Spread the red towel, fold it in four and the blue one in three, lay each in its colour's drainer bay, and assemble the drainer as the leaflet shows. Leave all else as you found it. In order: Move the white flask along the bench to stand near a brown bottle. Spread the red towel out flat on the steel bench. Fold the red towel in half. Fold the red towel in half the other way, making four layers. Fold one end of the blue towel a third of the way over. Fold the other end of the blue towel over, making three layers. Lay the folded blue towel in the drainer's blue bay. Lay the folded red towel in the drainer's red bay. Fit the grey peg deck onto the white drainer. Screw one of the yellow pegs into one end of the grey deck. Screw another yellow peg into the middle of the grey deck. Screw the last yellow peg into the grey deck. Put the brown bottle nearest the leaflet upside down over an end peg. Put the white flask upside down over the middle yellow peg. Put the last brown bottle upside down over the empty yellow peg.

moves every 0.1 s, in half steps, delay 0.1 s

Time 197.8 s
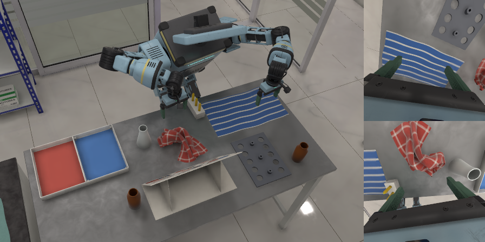C552 R506834524499600500415500448110e434770549 L625832548500600501415500447110e645788621

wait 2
R497498499
R494496497499502498500
R490496494499504498500
R485494492497506499500
R481492490497506499500e484500513
R476490490499508498500e482500517
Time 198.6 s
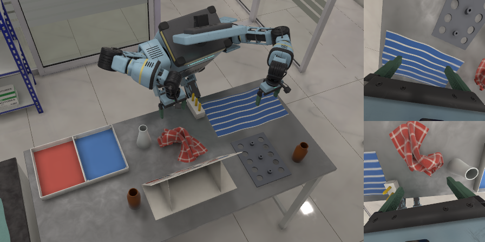C552 R504832522501600499413500450110e431771550 L625832548500600501415500447110e645788621

R474488489498510496500e477506517
R470488486496510497500e473510517
R466490487496510497500e469512519
R464490487497512495500e467514520
R462488488499512494500e466518521
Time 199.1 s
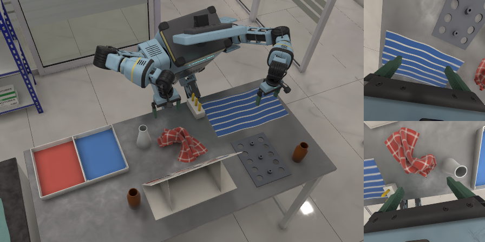C552 R496829519503600496409502458110e423774555 L625832548500600501415500447110e645788621

R460490489499512494500e466522521
R459492490499512494500e464526521
R459494490499512494500e463528520
R459496490499512494500e465532519
R461500491500512491500e465538516
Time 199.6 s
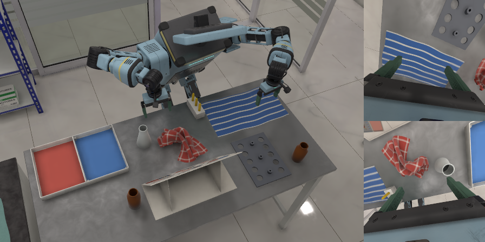C552 R486827517509599495406507468110e415780560 L625832548500600501415500447110e645788621

R465502494502510490500e467540515
R468504495502508490500
R470508495502508490500
R475510495504506491500
R482510496504504491500e485546497
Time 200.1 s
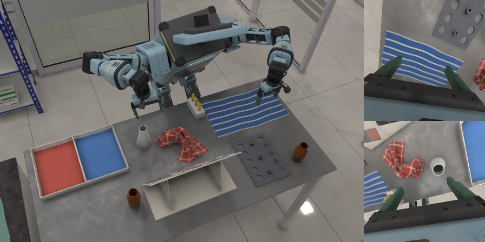C552 R477828515518598494404516477110e407792563 L625832548500600501415500447110e645788621

R487512498504502491500e486550494
R494514497504502491500e490552490
R498514496502500492500e495550487
R505514497502496492500e500548482
R510512497503494494500e504544478
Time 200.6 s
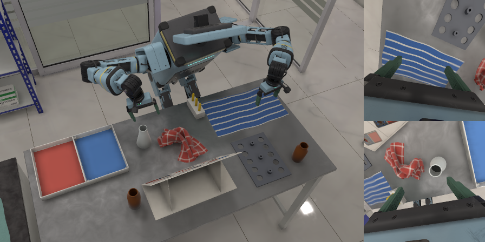C552 R474831514527596497405525480110e403805561 L625832548500600501415500447110e645788621

R516510496503494496500e510538472
R520508496503492496500e513538468
R523504497501492497500e515532469
R525502496499490498500e521524466
R528500497498490501500e524522465
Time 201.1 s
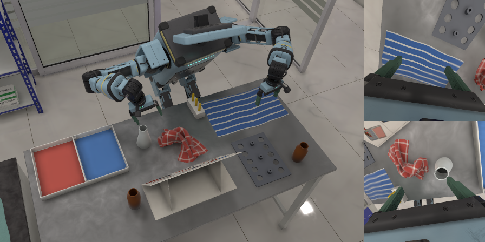C552 R479833513531595501408530473110e407816553 L625832548500600501415500447110e645788621

R530496497498488501500e528518463
R532494497496488502500e527506465 Le498498501
R530492497496488505500e528500467
R533484498492488506500e531494465 Le500502500
R530482497492490506500e531490468
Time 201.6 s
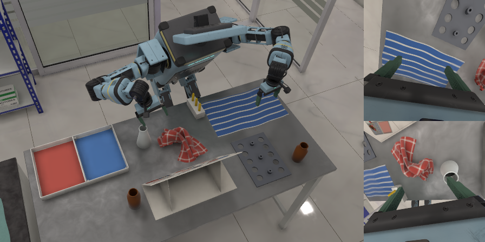C552 R486833512529596502411528464110e412819545 L625832548500600501415500447110e645788621

R526484498493490508500e527486474 Le499500498
R522484499493492508500e527480479
R522482499492492506500e525482480
R520480499492492506500e525480482
R517480498491494509500e525478482
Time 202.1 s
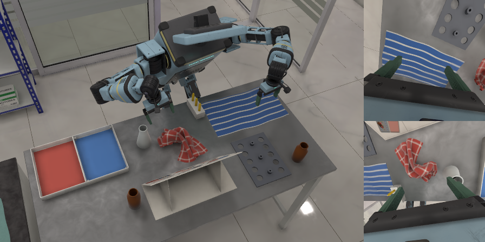C552 R494827512522598497413518454110e421813537 L625832548500600501415500447110e645788621

R515482499491496509500e524476485
R513484500491496509500e518480488
R510482502493496508500e516478492
R510484502492496506500e513476495
R507486501494498506500
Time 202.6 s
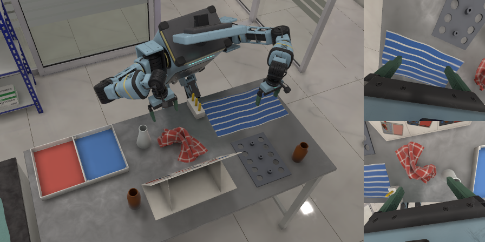C552 R497823511514599491414508449110e425809534 L625832548500600501415500447110e645787621

R506486499494498506500
R504488500496498505500
R504492500496498505500e504486500
R502494499
R500496500498500501500
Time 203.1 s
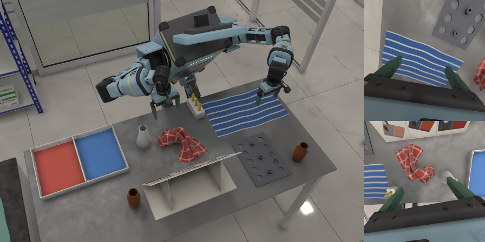C552 R499820511510599486415501447110e428805533 L625832548500600501415500447110e645788621

R500498500
hold
hold
R506502503500500500470
R533512523495506498500
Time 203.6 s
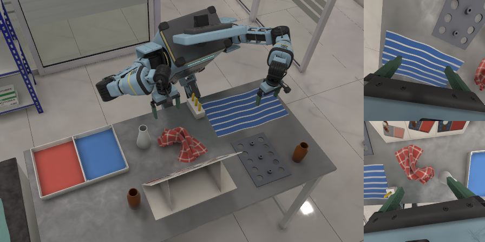C552 R499819511509598485415500447110e428804533 L625832548500600501415500447110e645788621

R562522544488510495500
R575526555486512494500
R577526556486512494500e548476479
R576526555486512494500
R576524557487512493500
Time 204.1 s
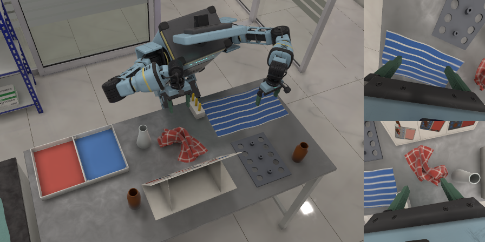C552 R516825523511596473410498456080e437801529 L625832548500600501415500447110e645788621

R577526556487512493500
R576526555486512494500
R576526555486512494500e599464486
R576526557486512491500
R576524557486512491500
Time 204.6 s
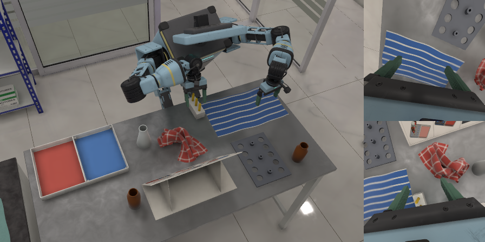C552 R539833540513590458405499468080e466791523 L625832548500600501415500447110e645788621

R569524554487512493500
R545514533
hold
R499500498
R497500499500500500500
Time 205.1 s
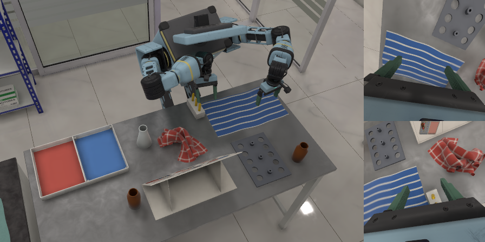C552 R548836547513587452404500473080e482788524 L625832548500600501415500447110e645788621

R500500500
hold
B500498499
B500494498
B499489497
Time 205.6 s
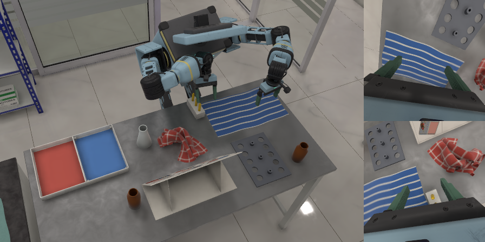C552 R548836547513587452404499473080e482788524 L625832548500600501415500447110e644788621

B499485497
B498481496
B498477494
B498474493
B498471492
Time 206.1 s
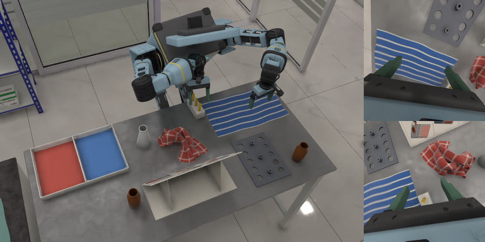C552 R537836542512587452403499475080e472788520 L614832542500600501414500449110e636788615

B497468492
B497466491
B497464491
B497463490
B497462490
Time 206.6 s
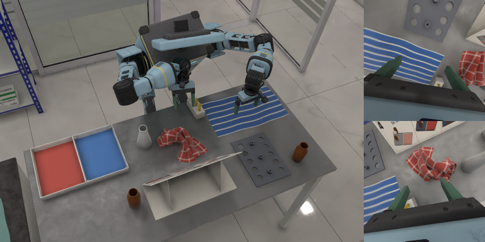C552 R518836533511587451403500478080e452788514 L595832530500600501413500451110e620788604

B497462490
B497462490
B497462490
B497464491
B497466491
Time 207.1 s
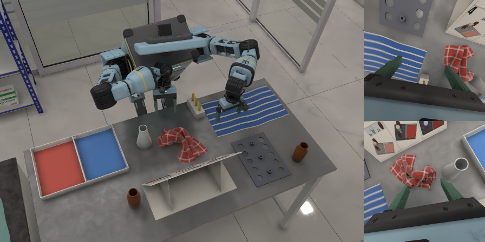C552 R495836524509587451402500481080e429788508 L572832518500600501411500455110e599788591

B497468492
B497470492
B498474493
B498477494
B499481495
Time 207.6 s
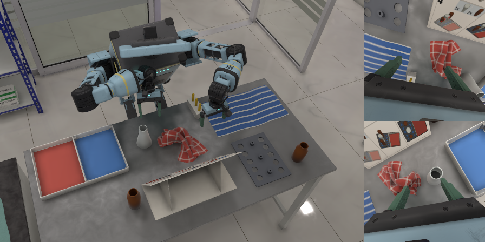C552 R477836518508587451401500484080e410788503 L553832510500600501410501457110e582788581

B499485496
B499489497
B499493499
hold
hold
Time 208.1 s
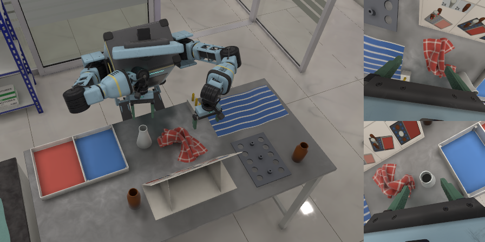C552 R470836516507587451401500485080e401788501 L546832507500600501409501458110e575788577

hold
hold
hold
R492514498
R486526496
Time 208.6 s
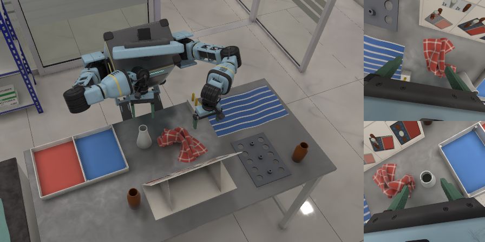C552 R470836516507587451401500485080e401788501 L546832507500600501409500458110e575788577

R486522496
R495508498
hold
hold
hold
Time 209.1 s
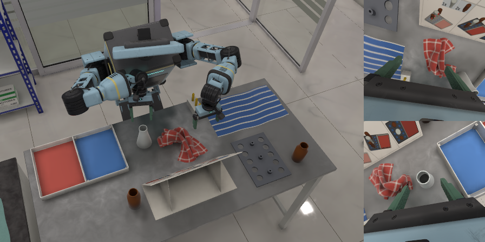C552 R468840515507587451401500485080e399790500 L546832507500600501409500458110e575788577

R503526489499502498482
R507550478
R505554475
R503546476
R504542478
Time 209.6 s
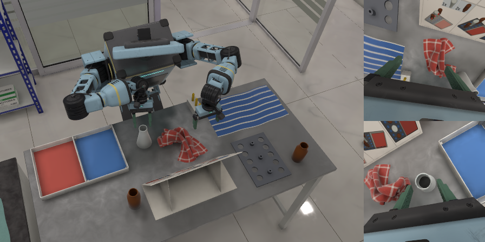C552 R469850510507586450401500486062e399797498 L546832507500600501409500458110e575788577

R505538479
R502524487
hold
hold
R500498500500500500460
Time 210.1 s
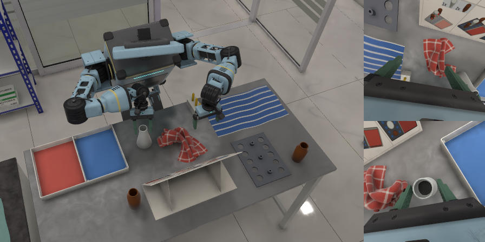C552 R469855508507586450401500486062e398801497 L546832507500600501409500458110e575788577

R499498498500500500460
R499498498500500500460
R500500500
hold
hold
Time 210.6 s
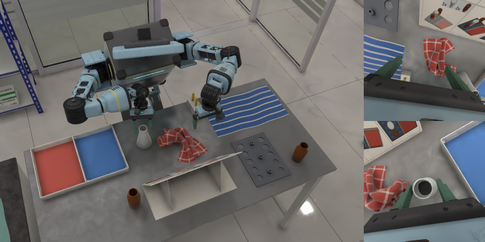C552 R469855507507586450401500486046e398801497 L546832507500600501409500458110e575788577

R500500500500500500460
R500500500500500500490
R500500500500500500490
R500500500500500500490
hold
R500498500
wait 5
R495466491e486476507
R489432479e469460514
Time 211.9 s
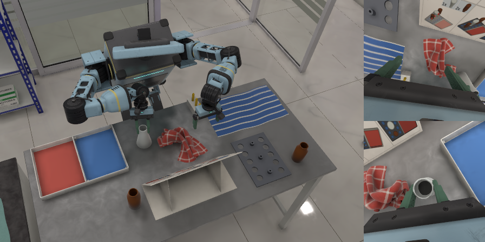C552 R469854507507587450401500486041e398801497 L546832507500600501409500458110e575788577

R476430451
R463452427
R455464411
R455468406500500500500
R455470406
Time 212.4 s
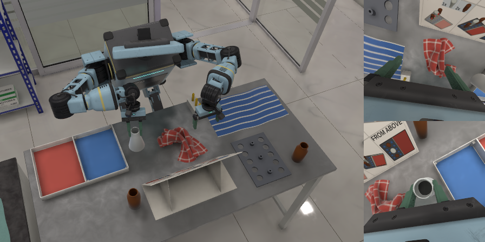C552 R461840490507587451401500486041e383797500 L546832507500600501409500458110e575787577

R453472407e448508516
R454476404e457504516
R454480404
R454488404
R453496403
